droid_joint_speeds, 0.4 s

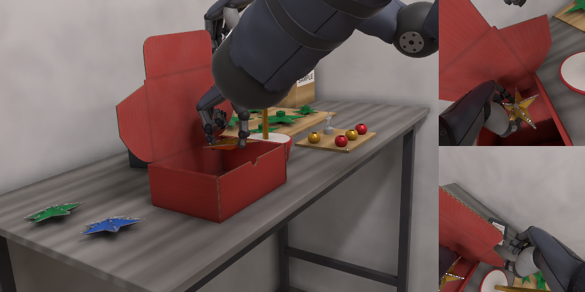R joints 50 12 -21 80 19 -88 13, 686 -169 1046, 0 0 -100, 100 10 0, 18, tips 15 30 125, 21 64 126, 4 63 126, -12 64 122, -28 66 109. L joints 51 -6 -61 63 11 -87 73, 599 -68 895, -10 -3 -99, -95 -30 10, 26, tips 16 -20 124, 15 -76 125, 6 -45 65, -10 -42 58, -22 -41 52. Torso joints 775. Base. Camera -12 593 1148, 66 -69 -28, -73 -68 -6

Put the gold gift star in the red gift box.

[0.00, 0.00, 0.00, 0.00, 0.00, 0.00, 0.00, 0.81, 0.000, 0.000, 0.000, 0.000, 0.000, 0.000, 0.000, 0.000, 0.000, 0.000, 0.000, 0.000, 0.000, 0.000, 0.000, 0.01, 0.02, -0.11, -0.06, 0.06, 0.09, 0.07, 0.89, 0.000, 0.000, 0.000, 0.000, 0.000, 0.000, 0.000, 0.000, 0.000, 0.000, 0.000, 0.000, 0.000, 0.000, 0.000, 0.001, 0.000, 0.000, 0.000]
